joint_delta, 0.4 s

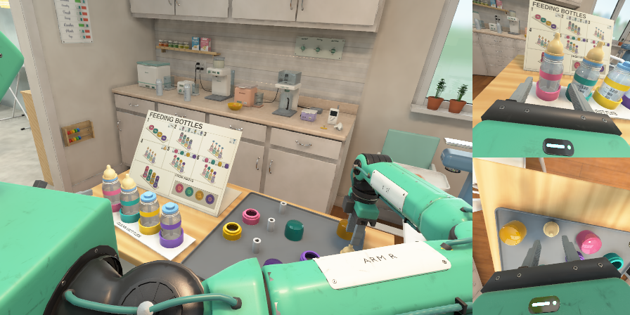R joints 115 73 -122 85 -82 82 -83, 561 -592 82, 0 0 -100, -100 -4 0, 45. L joints 38 63 -70 131 147 41 92, 555 186 73, 91 -41 -10, -41 -91 -1, 76. Torso joints 617. Base. Camera -109 -344 585, 90 13 -42, 17 -98 6

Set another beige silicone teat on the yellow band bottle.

R492501499494496492499500
